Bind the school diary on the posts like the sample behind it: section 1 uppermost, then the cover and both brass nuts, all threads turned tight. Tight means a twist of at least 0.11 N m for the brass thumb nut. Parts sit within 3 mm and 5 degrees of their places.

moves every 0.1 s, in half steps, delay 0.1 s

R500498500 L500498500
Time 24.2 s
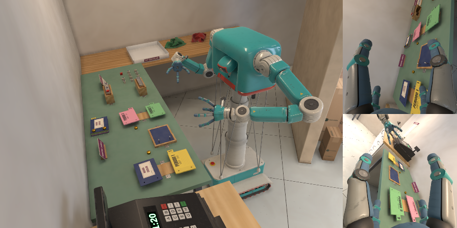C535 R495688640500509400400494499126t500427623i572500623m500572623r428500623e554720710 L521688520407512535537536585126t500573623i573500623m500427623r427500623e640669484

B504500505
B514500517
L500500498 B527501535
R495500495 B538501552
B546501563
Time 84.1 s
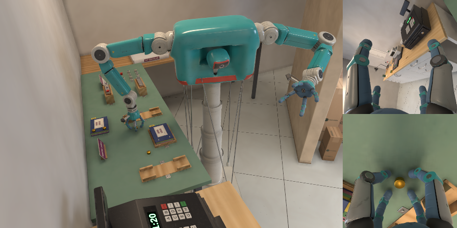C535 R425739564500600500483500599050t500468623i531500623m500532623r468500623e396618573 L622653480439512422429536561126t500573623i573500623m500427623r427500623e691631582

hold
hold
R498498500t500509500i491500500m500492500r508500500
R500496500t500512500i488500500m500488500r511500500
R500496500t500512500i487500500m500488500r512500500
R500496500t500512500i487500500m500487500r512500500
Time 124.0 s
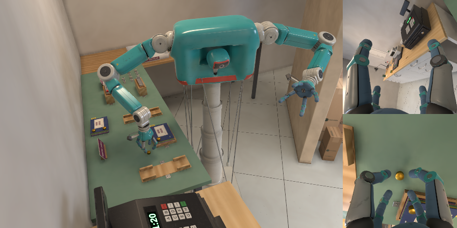C535 R449731507500600500523500597050t500468623i532500623m500532623r468500623e405640552 L622653479439512422429536561126t500573623i573500623m500427623r427500623e691631582

R500528502
R500522502
R500518502
hold
R500502502
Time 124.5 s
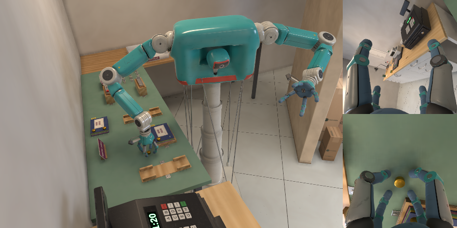C535 R449738507500600500523500597050t500468623i532500623m500532623r468500623e407644551 L622653479439512422429536561126t500573623i573500623m500427623r427500623e691631582

hold
hold
Rt500505500i496500500m500496500r504500500
Rt500512500i488500500m500488500r512500500
Rt500512500i488500500m500488500
Rt500513500i488500500m500488500r512500500
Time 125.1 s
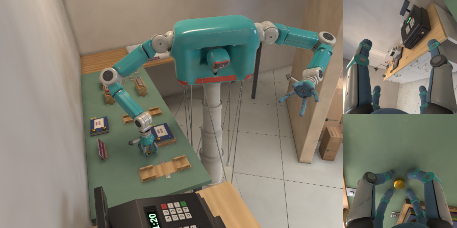C535 R450738507500600500523500597033t500478623i524500623m500524623r476500623e407644551 L622653479439512422429536561126t500573623i573500623m500427623r427500623e691631582

Rt500506500i489500500m500489500r511500500
R500496500t500506500i494500500m500494500r505500500
Rt500502499r503500499
Rt500507497i493500496m500493496r507500496
Rt500512494i484500491m500484491r516500492
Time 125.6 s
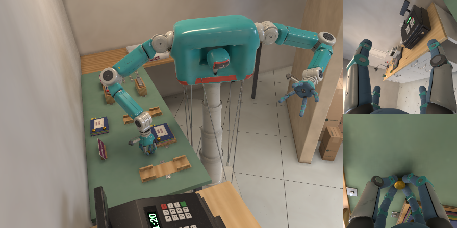C535 R450738507500600500523500597017t500485623i516500623m500516624r484500623e407644551 L622653479439512422429536561126t500573623i573500623m500427623r427500623e691631582

Rt500515492i479500487m500478487r520500488
Rt500515491i479500487m500478486r521500487
Rt500515491i479500487m500478486
R500498502
hold
hold
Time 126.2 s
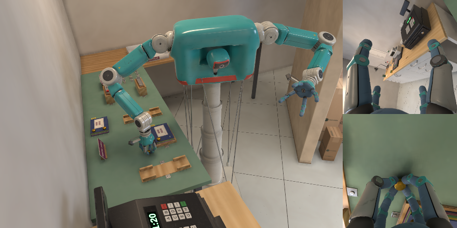C535 R450738507500600500523500597014t500487622i514500622m500514622r486500622e407644551 L622653479439512422429536561126t500573623i573500623m500427623r427500623e691631582

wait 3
R500496500
R500484500
R502470502500498500500
R503450503500486500500
R508436506500468500500
R520440516500450500500
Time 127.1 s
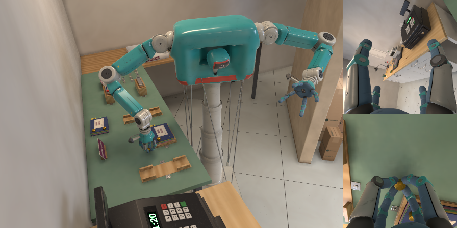C535 R450731507500600500516500599014t500487622i514500622m500514622r486500622e404638551 L622653479439512422429536561126t500573623i573500623m500427623r427500623e691631582

R534456531502438500500
R541474538502432500500
R542490540500430500500
R544498539500430500500
R544498539502430500500
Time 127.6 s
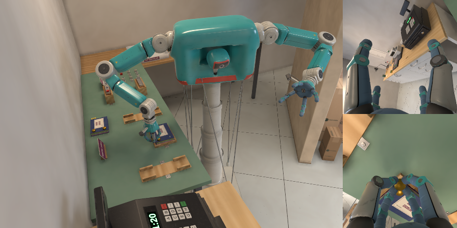C535 R459723516500600500458500591014t500487622i514500622m500514622r486500622e404635549 L622653479439512422429536561126t500573623i573500623m500427623r427500623e691632582

R546498541502434500500
R549500544500438500500
R552500550500446500500
R552502550500454500500
R541506538500466500500t500516490i479501487r520501488e521536493
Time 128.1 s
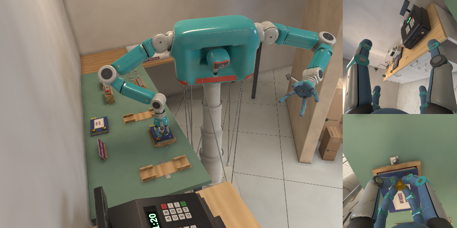C535 R473723528500600500415500553014t500487622i514500622m500514622r486500622e408641546 L622653479439512422429536561126t500573623i573500623m500427623r427500623e691632582

R528510524500476500500e516532500
R513508513502488500500e510518500
Ri479501488r520501489
R500498500500500500500i479501488r520501489
R500498500i479501488r520501489
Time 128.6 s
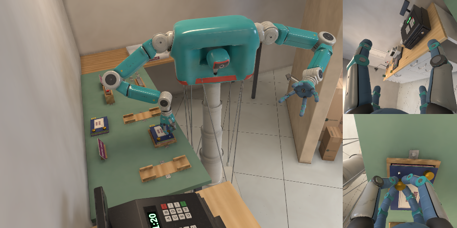C535 R478725532500600500408500540014t500487622i514500622m500514622r486500622e410645545 L622653479439512422429536561126t500573623i573500623m500427623r427500623e691632582

Ri480501488r520501488
Ri480501488r520501488
R503506497i480501488r520501488
R505512493i480502488r520502488
R506512490i480502488r520502488
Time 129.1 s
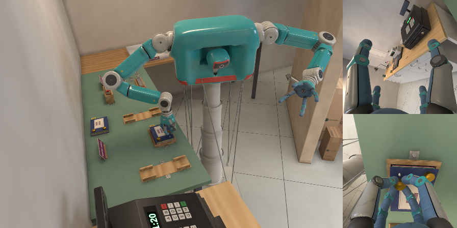C535 R478726531500600500408500540014t500487622i514500622m500514622r486500622e411646545 L622653479439512422429536561126t500573623i573500623m500427623r427500623e691632582

R505510493i480502488r520502488e509502486
R503508495i480502488r520502488e506496482
R500506498i480502488r520502488e505496487
R500506500i480502488r520502488e503500493
R500506500i480502488r520502488
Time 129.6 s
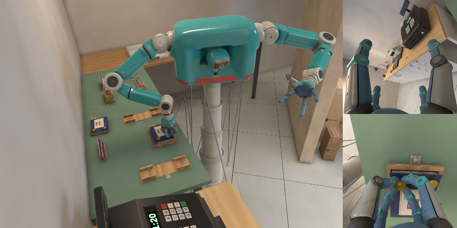C535 R479729530500600500408500540014t500487622i514500622m500514622r486500622e412646542 L622653479439512422429536561126t500573623i573500623m500427623r427500623e691632582

R500508502i480502488r520502488
R498508502i480502488r520502488
Ri480502488r520502488
Ri480502488r520502488
Ri480502488r520502488
Ri480502488r520502488
R498504502500508500500i480502488r520502488
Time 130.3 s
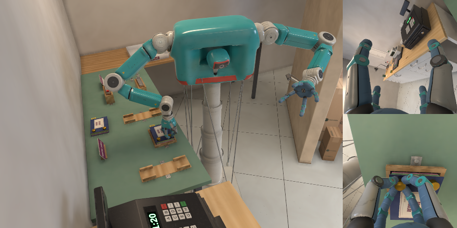C535 R479730530500600500408500540014t500487622i514500622m500514622r486500622e412647542 L622653479439512422429536561126t500573623i573500623m500427623r427500623e691632582

R498504502500548500500i480502488r520502488
R498502502500592502500i480502488r520502488
R498504502500614502500i480502488m500479487r520502488
R500504502498620500500i480503488m500478487r520503488e504538552
R501504504498620500500i480503488r520503489
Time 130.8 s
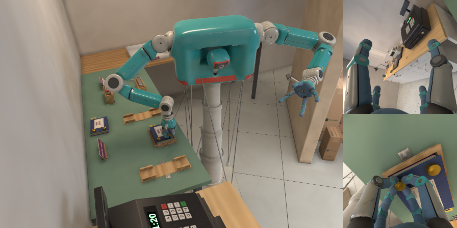C535 R479730530500600500463500593014t500487622i514500622m500514622r486500622e412653550 L622653479439512422429536561126t500573623i573500623m500427623r427500623e691631582

R501504504500620500500i480503488r520503489
R501504504500620500500i479503488r519503489e513542557
R501504504500620500500i480503488r519503489
R503504503500620500500i479503488r519503489
R503504505500620500500i480503488r520503489e529544563
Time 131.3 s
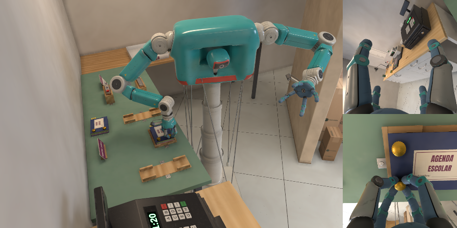C535 R479730530500600500565500576014t500487622i514500622m500514622r486500622e416662564 L622653480439512422429536561126t500573623i573500623m500427623r427500623e691632582

R503504505498620500500i480503488r519503489
R505504505500620500500i480503487r520503488
R505504505500618500500i480503487m500479487r520503488e550546565
R505504503500620500500i480503488r520503488
R505504503500620498500i480503488r520503488
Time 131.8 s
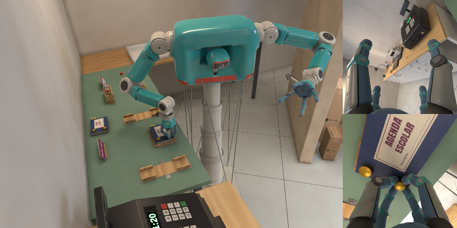C535 R478730530500600500597500476014t500487622i513500622m500514622r486500622e427674581 L622653480439512422429537561126t500573623i573500623m500427623r427500623e691631582

R507504503498618498500i480503488r520503488e574542565
R507504503500620500500i480503488r520503488
R507504503500620500500i481503488r520503488
R507504503500620498500i481503489r520503488
R507504503498620498500i481503489r521503488
